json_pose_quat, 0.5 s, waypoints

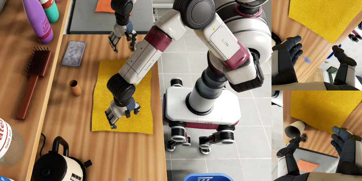R 548 -40 175, 0 0 -100, 87 50 0, 88, tips 0 -56 146, 23 51 147, 0 51 147, -23 51 147. L 505 362 173, 0 0 -100, -87 -50 0, 88, tips 0 56 146, 23 -50 147, 0 -50 147, -23 -50 147. Camera 440 717 992, 3 -51 -86, -100 -8 1
{"right": {"position": [0.548, -0.040, 0.175], "rotation": [0.001, 0.500, 0.866, -0.001], "gripper": 0.088, "thumb": [0.000, -0.056, 0.146], "index": [0.023, 0.051, 0.147], "middle": [0.000, 0.051, 0.147], "ring": [-0.023, 0.051, 0.147]}, "left": {"position": [0.505, 0.362, 0.173], "rotation": [0.000, 0.865, -0.502, -0.002], "gripper": 0.088, "thumb": [0.000, 0.056, 0.146], "index": [0.023, -0.050, 0.147], "middle": [0.000, -0.050, 0.147], "ring": [-0.023, -0.050, 0.147]}}

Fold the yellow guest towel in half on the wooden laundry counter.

{"right": {"position": [0.546, -0.034, 0.065], "rotation": [0.000, 0.717, 0.697, -0.003], "gripper": 0.086, "thumb": [0.000, -0.053, 0.145]}, "left": {"position": [0.528, 0.325, 0.065], "rotation": [0.000, 0.702, -0.712, 0.001], "gripper": 0.087, "thumb": [0.000, 0.053, 0.145], "index": [0.023, -0.051, 0.147], "middle": [0.000, -0.051, 0.147], "ring": [-0.023, -0.051, 0.147]}}
